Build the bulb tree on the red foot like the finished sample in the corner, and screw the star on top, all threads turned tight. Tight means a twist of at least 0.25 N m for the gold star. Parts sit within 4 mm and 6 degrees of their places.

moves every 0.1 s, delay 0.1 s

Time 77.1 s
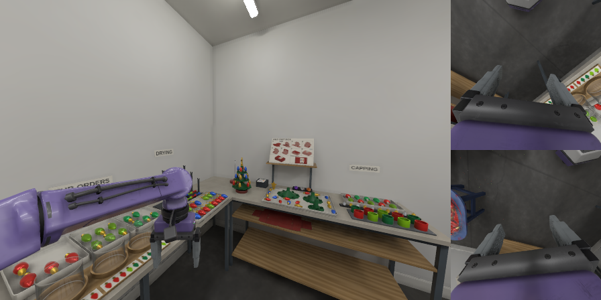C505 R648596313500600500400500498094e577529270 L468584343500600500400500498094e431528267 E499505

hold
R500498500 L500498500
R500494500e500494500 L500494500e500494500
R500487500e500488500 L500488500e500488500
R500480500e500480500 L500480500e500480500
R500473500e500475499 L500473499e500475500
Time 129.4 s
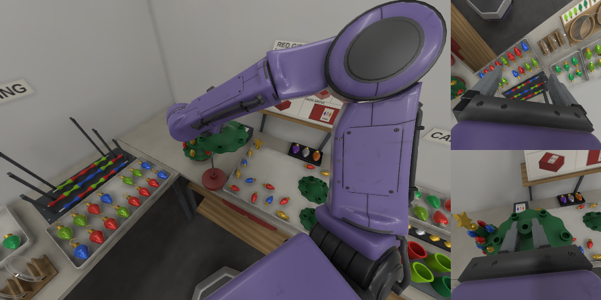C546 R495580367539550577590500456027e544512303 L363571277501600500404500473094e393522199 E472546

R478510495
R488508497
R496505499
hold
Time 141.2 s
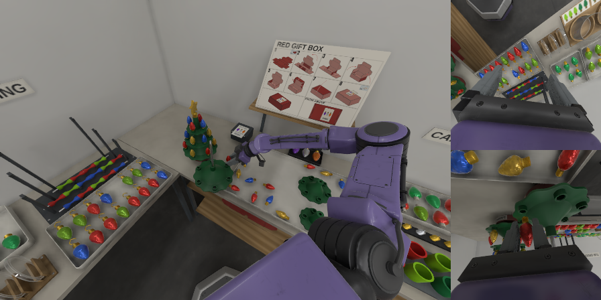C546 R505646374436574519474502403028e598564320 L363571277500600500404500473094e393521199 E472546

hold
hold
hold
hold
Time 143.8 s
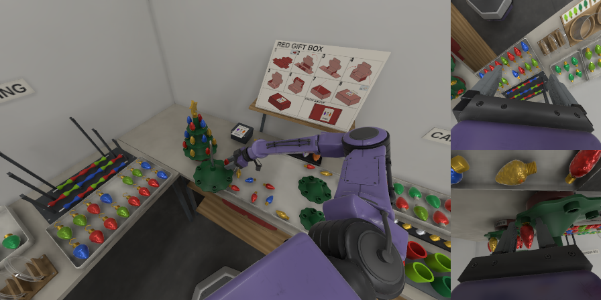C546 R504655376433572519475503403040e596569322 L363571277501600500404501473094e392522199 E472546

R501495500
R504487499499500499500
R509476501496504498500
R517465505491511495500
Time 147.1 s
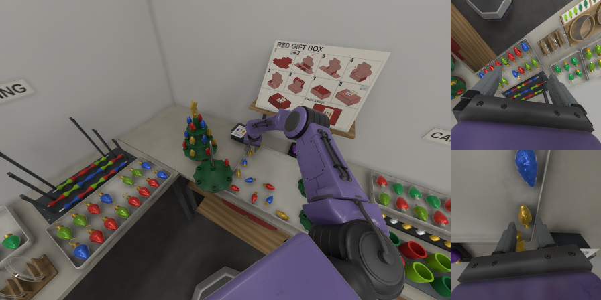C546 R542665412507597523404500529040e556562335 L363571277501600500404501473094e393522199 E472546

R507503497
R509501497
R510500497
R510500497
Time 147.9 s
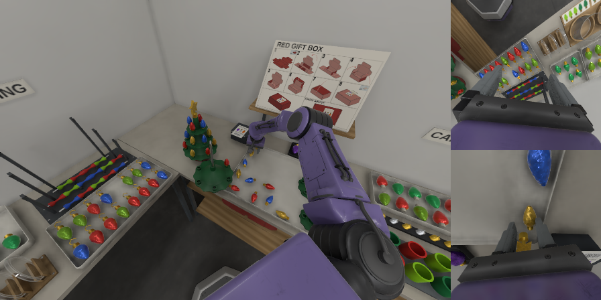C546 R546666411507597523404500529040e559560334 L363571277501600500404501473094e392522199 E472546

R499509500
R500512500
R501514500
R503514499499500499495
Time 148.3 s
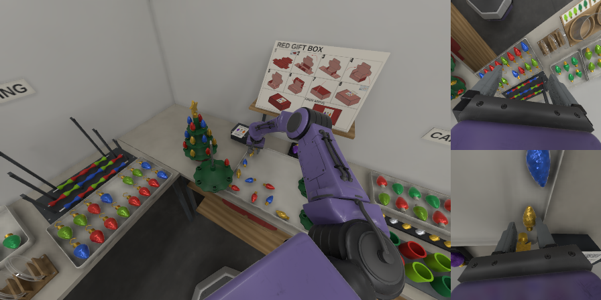C546 R546667411506597524404499529041e559562335 L363571277501600500404501473094e393522200 E472546

R505513499
R504509500500501499495
hold
R499499499500500499495
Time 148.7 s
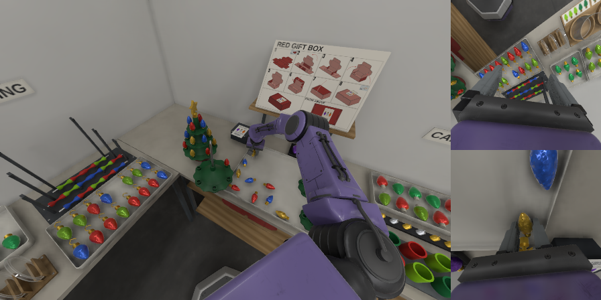C546 R546671410506597523404499529030e558564334 L363571277500600500404500473094e392521199 E472546

hold
R500498500
R500492500500500500495
R499481498499501501500e508485497
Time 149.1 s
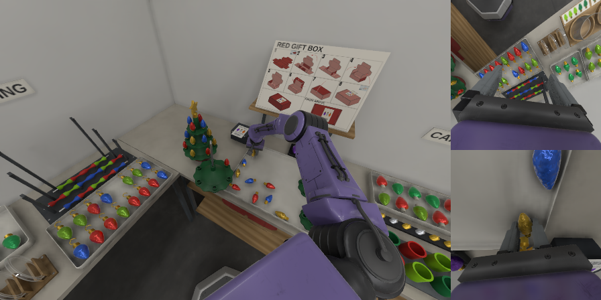C546 R546670411507597523404500529028e558563335 L363571277501600500404501473094e393522199 E472546

R494463491497503506500
R487449482493506512500
R479448471487509519500
R472455461482512525500
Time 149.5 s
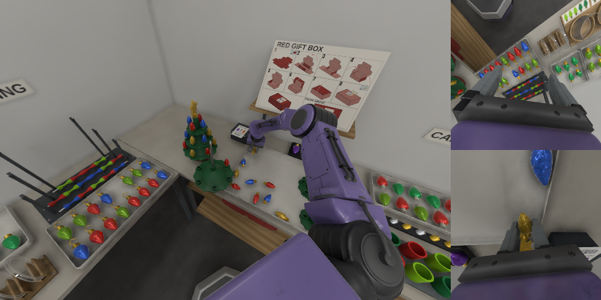C546 R544660408501598520406495533028e564554332 L363571277501600500404501473094e393522199 E472546

R468466454477514529500
R465474451475515531500
R464480450472515531500
R463484450471515530500
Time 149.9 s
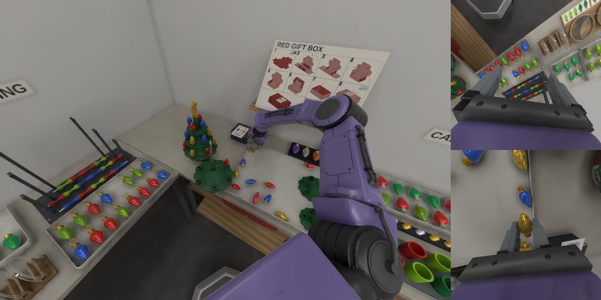C546 R535650395475597500416478549028e576551329 L363571277501600500404501473094e392522199 E472546

R463487450470514529500e529521494
R463490450469514528500
R464492450467513527500
R464493450466512526500
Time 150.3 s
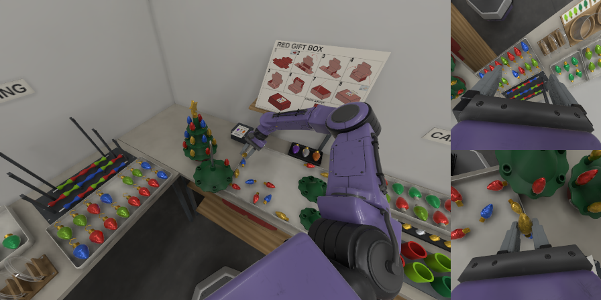C546 R524646379446581478432474568028e584557327 L363571277501600500404501473094e393522199 E472546

R465495450465510526500
R465497451465509525500
R468499454467507522500
R472502460470506520500
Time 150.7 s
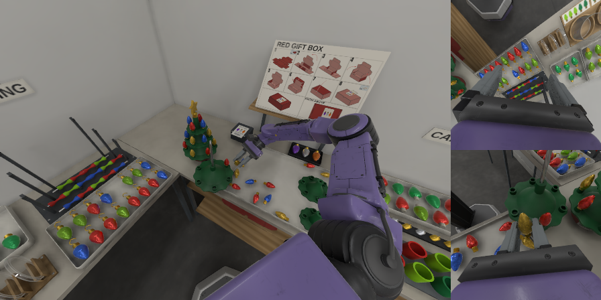C546 R513645364425553461446485583028e586566327 L363571277501600500404501473094e393521199 E472546

R478505469476504515500
R485508477482503511500
R491508486
R495507493494501504500
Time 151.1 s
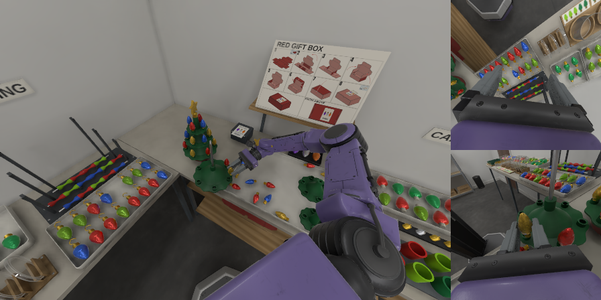C546 R506646355417531454451497587028e585572328 L363571277501600500404500473094e392521199 E472546

R498505497
hold
R500501500500500500500
hold
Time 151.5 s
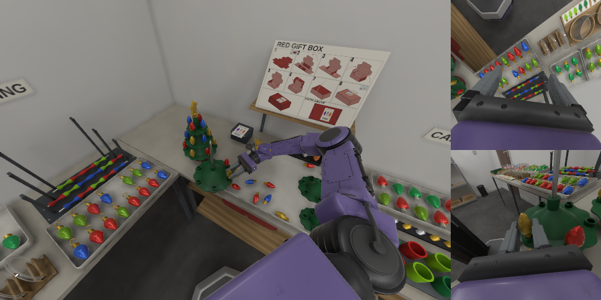C546 R505648354416526453451500587028e584574329 L363571277501600500404501473094e393521199 E472546

R500500500
hold
hold
R499501500
R498502501
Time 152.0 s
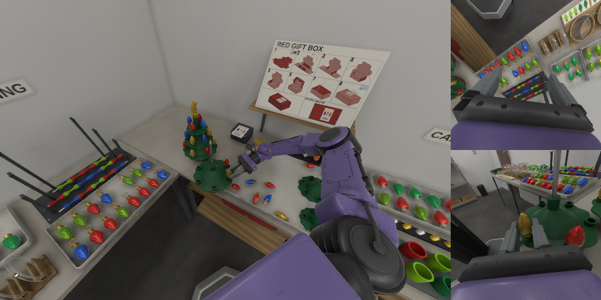C546 R505648354416526453451500587028e584574329 L363571277501600500404501473094e393521199 E472546

R498504501
R499506500
R499507500
R500508500
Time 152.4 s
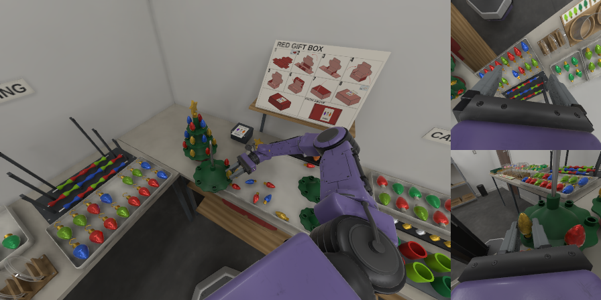C546 R505649354416526453451500587028e582575329 L363571277501600500404501473094e393521199 E472546

R500508500
R500508500
R500508500
hold
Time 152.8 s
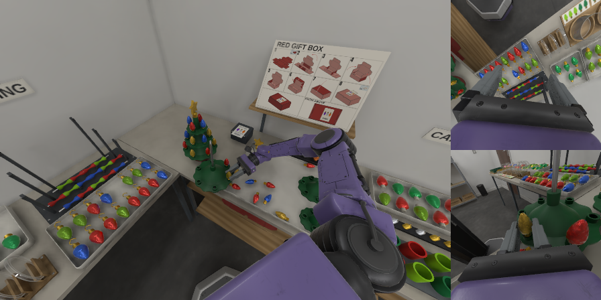C546 R504651354416526453451500587028e581576330 L363571277501600500404501473094e393521199 E472546

hold
hold
hold
R501500503
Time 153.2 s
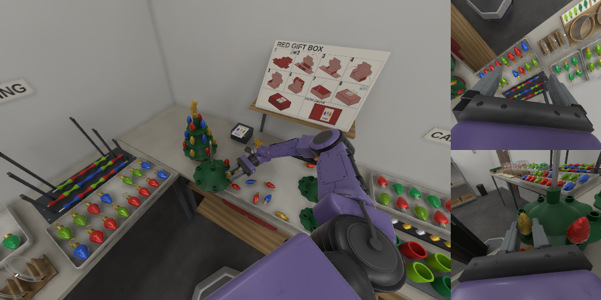C546 R504652354416526453451500587028e581577330 L363571277501600500404501473094e392522199 E472546

R503500508
R504500516
R505500523
R503500528
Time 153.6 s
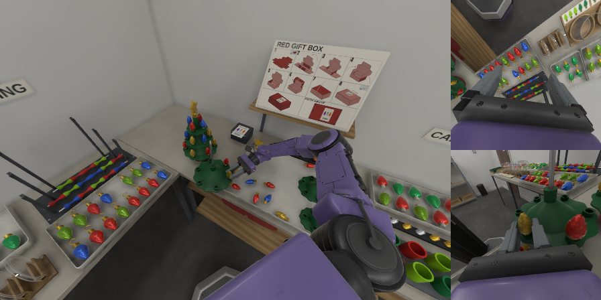C546 R506652357416526453451500587028e579578331 L363571277501600500404501473094e392522199 E472546

R501500530
R498500531
R495500530
R491500530
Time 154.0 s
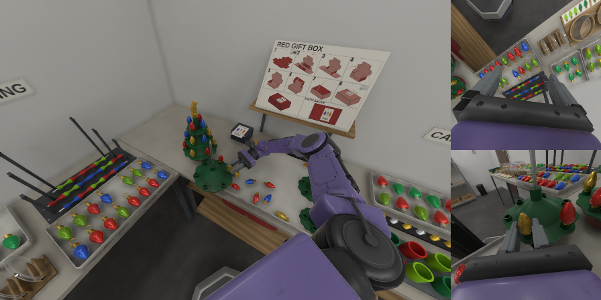C546 R506652367416526453451500587028e572583332 L363571277500600500404500473094e392521199 E472546

R488500528
R488501523
R489501517500500500512
hold
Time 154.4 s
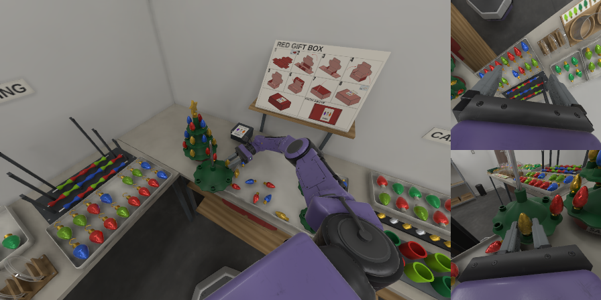C546 R503652374416526453451500587029e565589333 L363571277501600500404500473094e393521199 E472546

R496500505
hold
R500498501
R503492501501500499500
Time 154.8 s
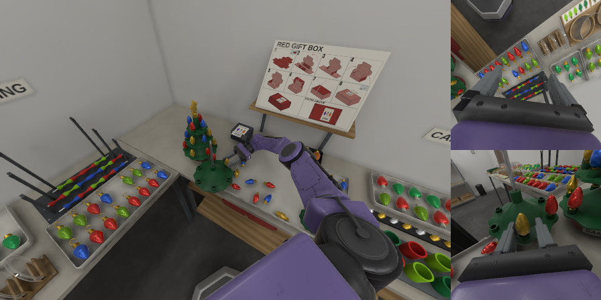C546 R501652376416526453451500587040e561592332 L363571277501600500404501473094e392521199 E472546

R508483502502500499500
R517471499507499495500
R525464493513498490500
R531465483521497484500
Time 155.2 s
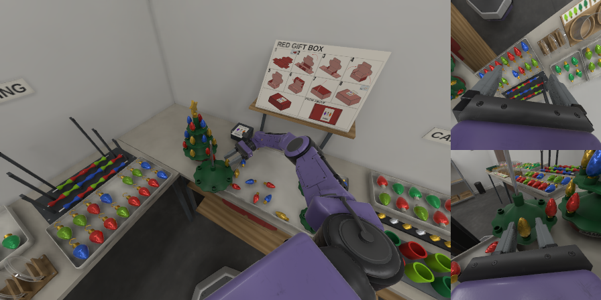C546 R505646376418532454450497587040e569581333 L363571277501600500404501473094e393521199 E472546

R534472473527495480500e566422476
R534482465530493477500e562431468
R533489462532490476500
R531495462532489475500
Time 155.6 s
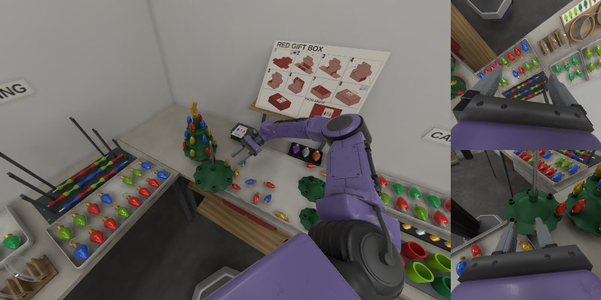C546 R514639369428558462445487583040e583563329 L363571277501600500404501473094e392522199 E472546

R529499462531487474500
R528502462530487472500
R528505461529486471500
R530509462527486470500e479435475
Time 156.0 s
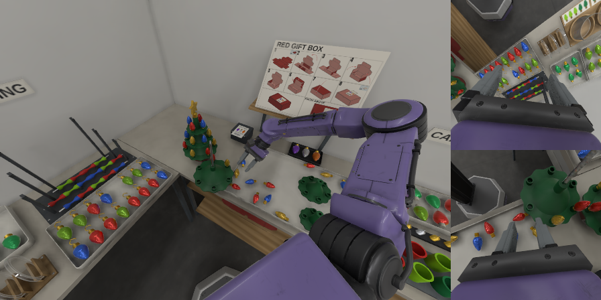C546 R523639357452585477431479569040e594548317 L363571277501600500404501473094e392522199 E472546

R531513462526485470500
R530520464524485470500
R528527466522485470500
R523537471517488474500
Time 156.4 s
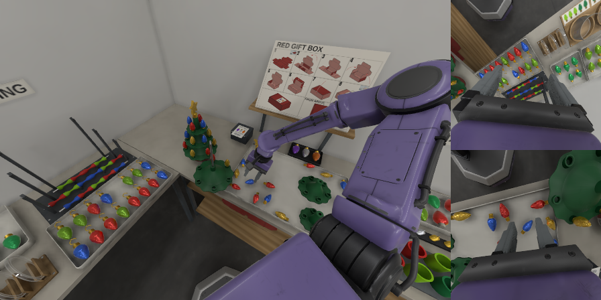C546 R532645345488599501414489551040e577523311 L363571277500600500404500473094e392522199 E472546

R517545475512490480500
R510545482507493488500
R505539489
R502527494
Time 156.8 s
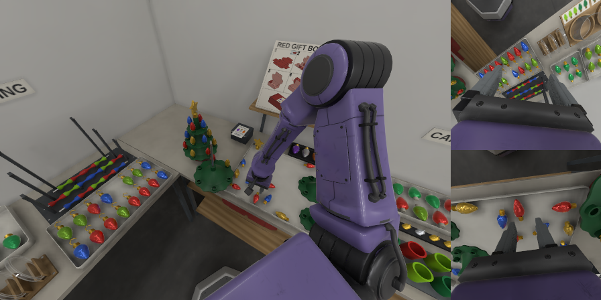C546 R537658338505599511409500542040e541522313 L363571277501600500404501473094e393522199 E472546

R501516498
hold
R500503500
R500501500500500499500
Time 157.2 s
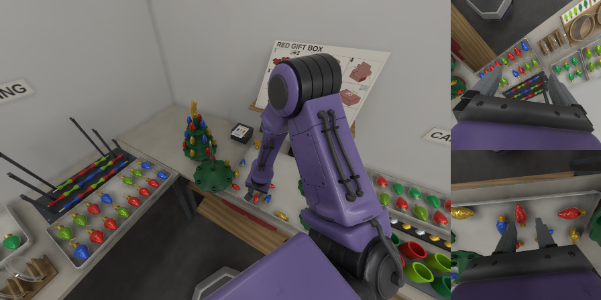C546 R537662338505599511409500542040e533525314 L363571277500600500404500473094e392522199 E472546

hold
hold
hold
R505506499500501501500
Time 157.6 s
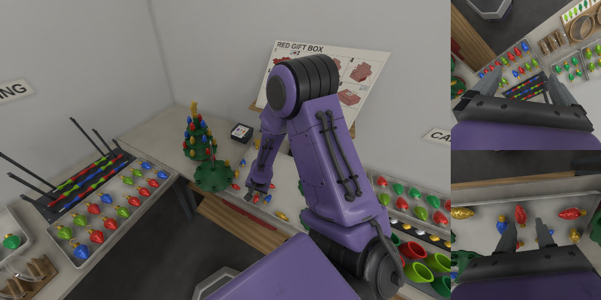C546 R537662338506599511409501542040e533525314 L363571277501600500404501473094e392522199 E472546

R508512497500502501500
R508518497
R506521498
R502520500
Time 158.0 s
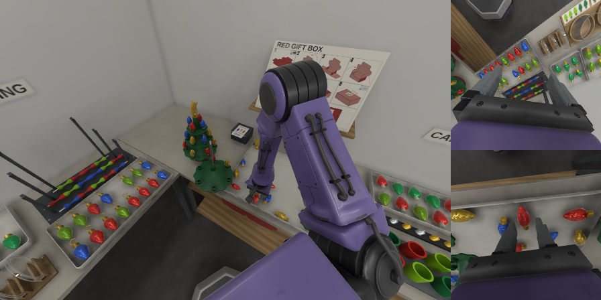C546 R539666337505599511410500543040e528529316 L363571277501600500404501473094e392522199 E472546

R501517500e480519504
R500512500
R501508500500500500495
R500505499
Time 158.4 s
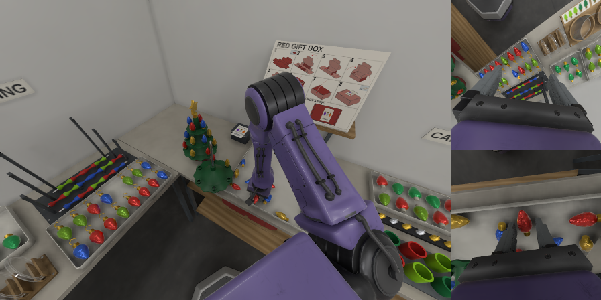C546 R539671337505599511410500543035e523534317 L363571277501600500404501473094e393522199 E472546

R500502500500500500495
R500501500
R500500500500500500495
hold
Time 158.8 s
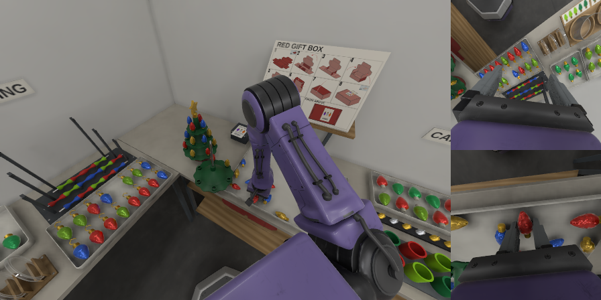C546 R539671337505599511410500543028e523535317 L363571277501600500404501473094e392522199 E472546

R500499500
R500492500
R500481500500501501495
R497465502498502504500
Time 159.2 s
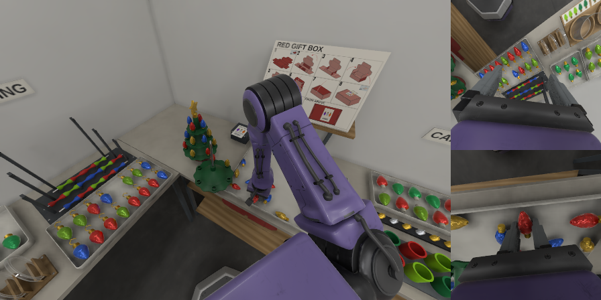C546 R539669337505599511410500543028e525533317 L363571277501600500404501473094e393522199 E472546

R493453504495504508500
R486452507491506515500e656475494
R481457509487508520500e660503490
R475465510482510526500e645534488
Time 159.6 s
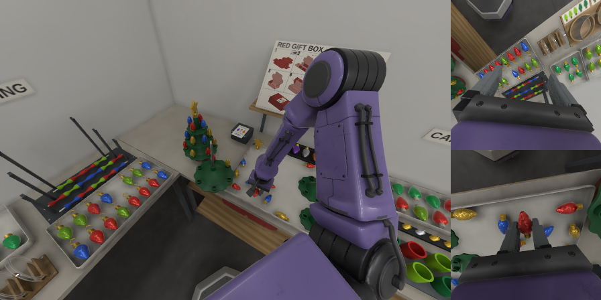C546 R537656339494600505413493549028e563523316 L363571277501600500404501473094e393522199 E472546

R470471511478511529500e620555489
R467477512475512531500e594569493
R466482513474512532500
R467486514472512532500
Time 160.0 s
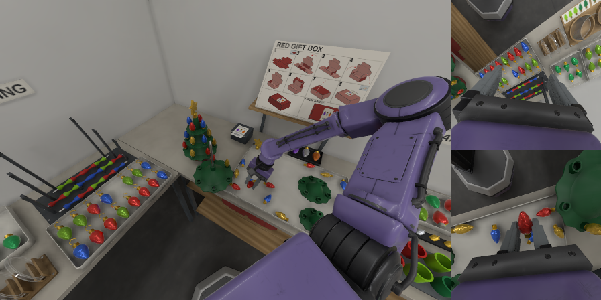C546 R527648342464592484424481562028e595540313 L363571277501600500404501473094e392522199 E472546

R468488515471512531500
R469490516470511530500
R470491517470511529500
R470494517469510529500
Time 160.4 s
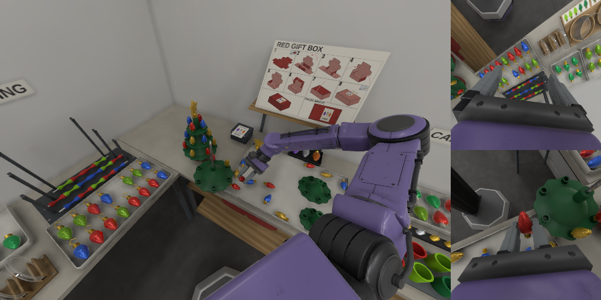C546 R518645347436568465438482576028e600558317 L363571277500600500404500473094e392522199 E472546

R469496517469509528500
R470499516470507527500
R471502514472505524500
R476505511476503520500
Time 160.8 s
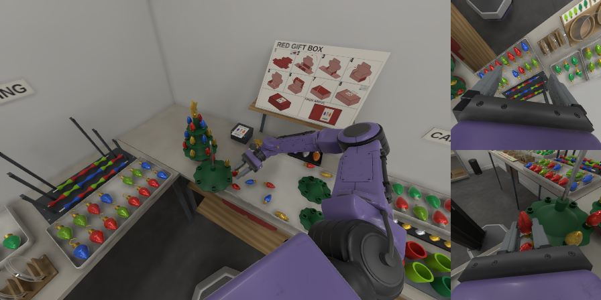C546 R509644352418534454448492585028e590569325 L363571277500600500404500473094e392522199 E472546

R482509508482502515500
R488509504488501509500
R493508502494501505500
R497506500
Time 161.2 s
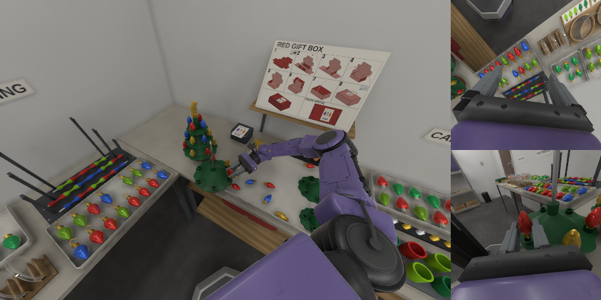C546 R505646354414516451450499587028e583577329 L363571277501600500404501473094e393522199 E472546

hold
hold
hold
hold
hold
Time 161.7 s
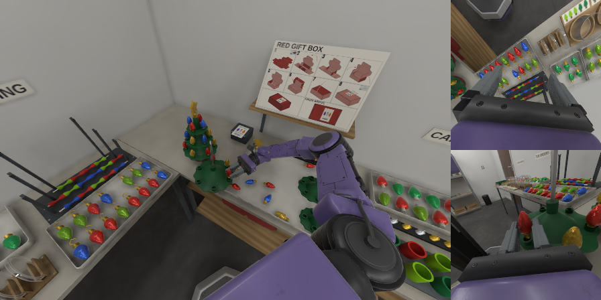C546 R504647354414515451451499587028e581579330 L363571277501600500404501473094e392522199 E472546

R500501497
R500502495501499501500
R500504495
R500506497
R499508498
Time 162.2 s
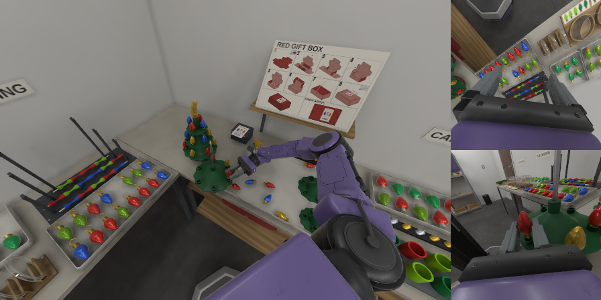C546 R504648353414514451450499587028e581579330 L363571277501600500404501473094e392522199 E472546

R499508499
R500508500
R500508500
R500508500
